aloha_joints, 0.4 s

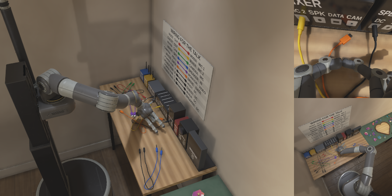R joints 52 87 55 108 56 -56 5, 678 -58 22, 53 -6 -84, 1 -100 8, 0, tips 0 -14 158, 30 125 157, 0 7 160, -30 122 160. Torso joints 919. Base. Camera 155 -1349 1382, 26 72 -64, 94 -35 -1
[0.914, 1.517, 0.956, 1.877, 0.974, -0.973, 0.093, 0.00, 0.000, -0.014, 0.158, 0.030, 0.125, 0.157, 0.000, 0.007, 0.160, -0.030, 0.122, 0.160, 0.919, 0.000, 0.000, 0.000]

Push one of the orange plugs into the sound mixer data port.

[0.907, 1.500, 0.966, 1.886, 1.010, -0.998, 0.123, 0.00, 0.000, -0.015, 0.157, 0.030, 0.125, 0.156, 0.000, 0.009, 0.159, -0.030, 0.126, 0.156, 0.919, 0.000, 0.000, 0.000]
